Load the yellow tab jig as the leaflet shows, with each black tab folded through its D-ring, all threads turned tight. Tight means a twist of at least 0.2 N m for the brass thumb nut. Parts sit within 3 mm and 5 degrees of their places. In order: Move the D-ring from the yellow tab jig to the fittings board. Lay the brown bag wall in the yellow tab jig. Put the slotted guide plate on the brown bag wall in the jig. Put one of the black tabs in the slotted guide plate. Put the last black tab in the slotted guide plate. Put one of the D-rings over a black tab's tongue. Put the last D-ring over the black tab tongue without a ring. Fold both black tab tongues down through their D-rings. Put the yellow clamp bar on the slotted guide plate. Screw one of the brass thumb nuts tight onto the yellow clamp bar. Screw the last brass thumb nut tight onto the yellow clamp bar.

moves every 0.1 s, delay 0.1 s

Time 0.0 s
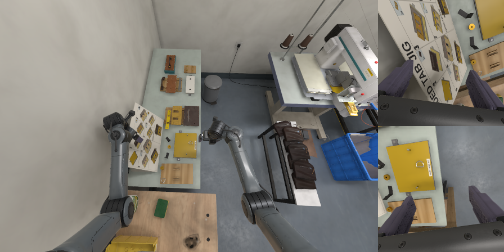C566 R526709320491599509600509503094e559644236 L418696321506600505583497444094e434648231

hold
L500493500
L500482500
L500477500
L500479500
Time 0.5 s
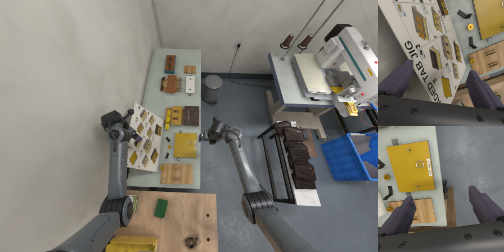C566 R526709320491599509600509503094e559644236 L418690321506600505583498444094e433648231

L500487500
L500494500
hold
hold
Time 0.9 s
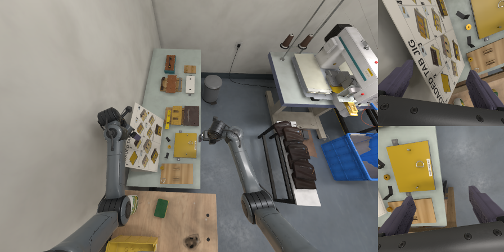C566 R526709320491599509600509503094e559644236 L418685321506600505583497444094e431647232

hold
B501496501
B504487505
B509475511
B513463516
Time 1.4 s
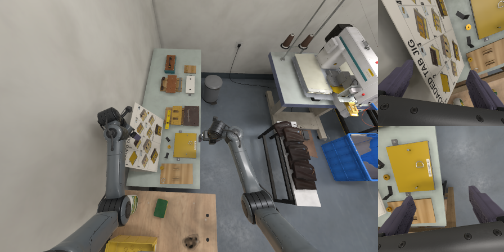C566 R526709320491599509600509503094e559644236 L418685321506600505583498444094e431647232

B516454519
B518447522
B520443523
B520443524
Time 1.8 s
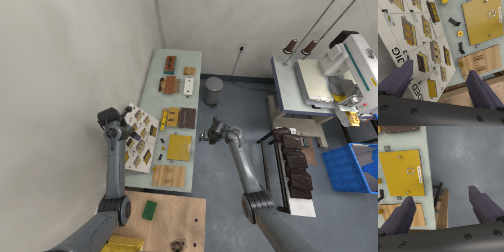C566 R526709320491599509600509503094e559644236 L418685321506600505583497444094e431647232

B520445523
B518450521
B515458518
B510468514
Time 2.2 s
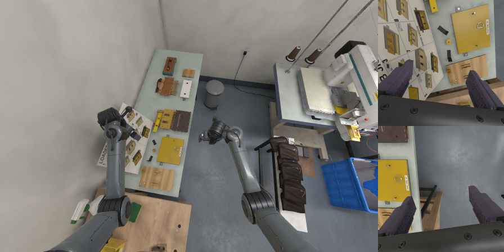C566 R527709320491599509600509503094e559644236 L418686321506600505583497444094e431648232

B503480508
B499492503
hold
hold
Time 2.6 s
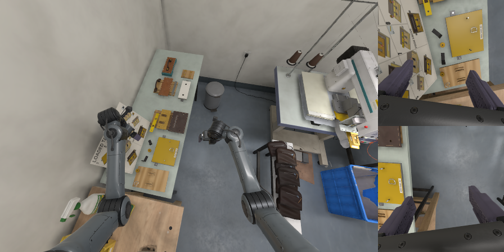C566 R527709320491599509600509503094e559644236 L418686321506600505583497444094e431647232

hold
hold
hold
hold
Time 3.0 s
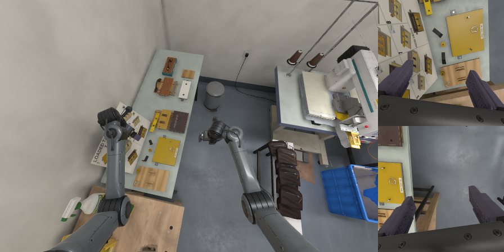C566 R526709320491599509600509503094e559644236 L418686321506600505583497444094e431647232

hold
L499498503501502501500
L498494508503506503500
L496488513505510505500
L495483518506514508500
L495479524508518510500
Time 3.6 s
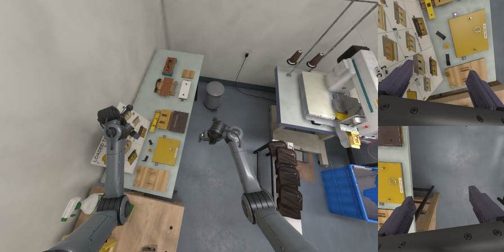C566 R526709320491599509600509503094e559644236 L417683324502600509578503437094e429647233

L494474528510522512500
L495469531511526515500e479493511
L497464534511530519500
L500460535510533522500
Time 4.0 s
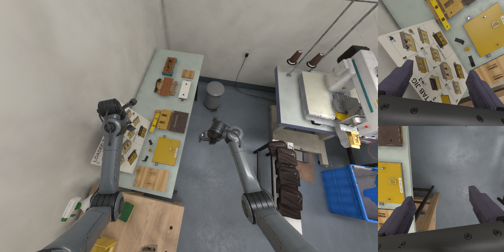C566 R526709320491599509600509503094e559644236 L415671336489596524550526418094e422645237

L503457535510536525500
L507454534510538528500
L511454532509540532500
L516455529507541535500e469481513
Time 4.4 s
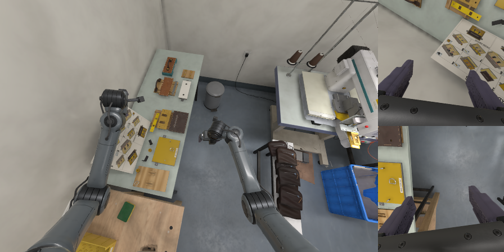C566 R526709320491599509600509503094e559644236 L416652352474583549486547413094e411639243

L523457525505542539500e471479514
L536456524505544541500
L549453524506544542500
L557452521506542543500e484467527
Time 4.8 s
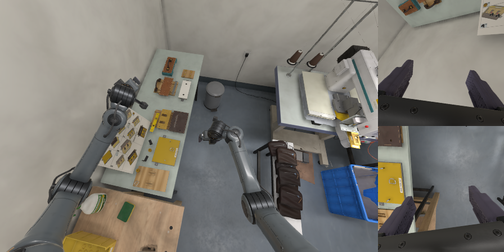C566 R527709320491599509600509503094e559644236 L427632364472560575416522450094e398629250

L558458515506539545500e488466527
L555467507506537546500
L548476501506536547500
L541485498505534549500
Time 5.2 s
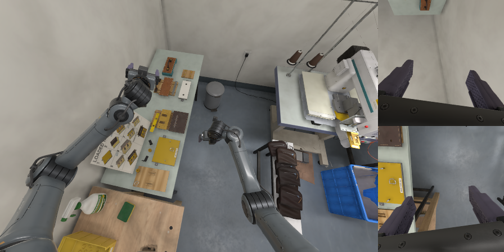C566 R527709320491599509600509503094e559644236 L452614370489538592409458507094e391614262

L532494495505531549500e487462514
L522502493504529549500e485461510
L511510491503527548500e485462506
L501515490503524546500e485464502
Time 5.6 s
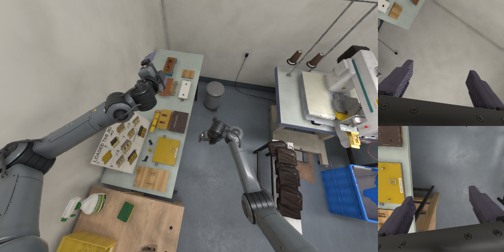C566 R526709320491599509600509503094e559644236 L466611368509531594474409533094e384597268

L492519490502522544500e484464499
L484521490500521542500e486465497
L477522490499519540500e485470494
L472522489498517537500e486474492
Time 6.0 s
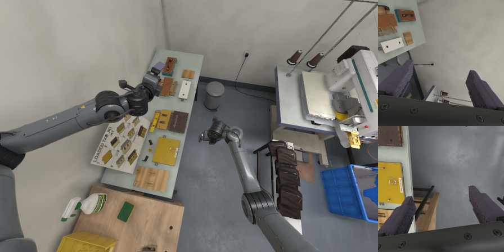C566 R526709320491599509600509503094e559644236 L463619364518539590549417526094e378581268

L470522489497516533500e488473492
L467520489496515530500e489476490
L466519488496513527500e489479490
L468517487495511524500e492482491
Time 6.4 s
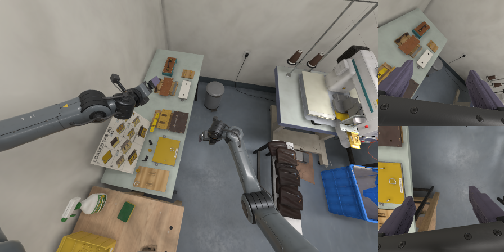C566 R526709320491599509600509503094e559644236 L450628359516551584588454511094e372569264

L470515488495510520500e492486490
L473513489496509517500e493487491
L477511489496507514500e495489493
L481509491496506511500e496492495
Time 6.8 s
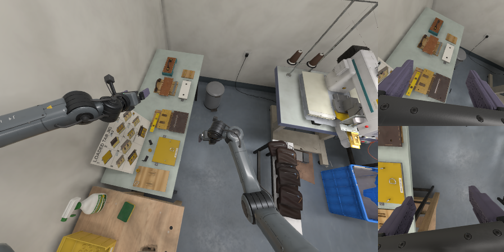C566 R526709320491599509600509503094e559644236 L436635354511561578599485497094e368562260

L484507493497505509500
L489505495498503506500
L494503497498501503500
hold
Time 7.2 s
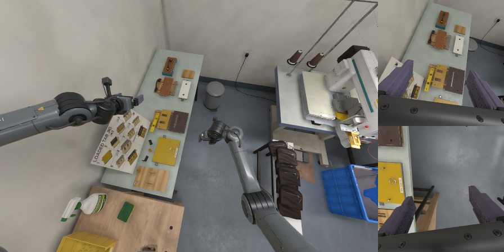C566 R526709320491599509600509503094e559644236 L429638350508566575599499490094e367560257

L500500500500500500500
hold
L500500500
hold
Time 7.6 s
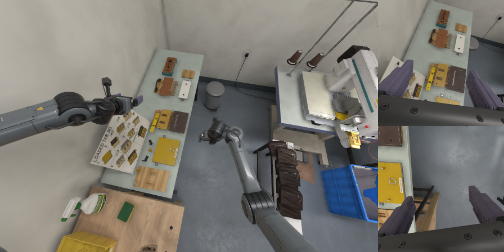C566 R526709320491599509600509503094e559644236 L429639350508567574599500490094e366560257

R499498502501500500500
R497492509503499500500
R494482518506498499500
R490472526509497498500e507492515
R485463532512496499500e510489520
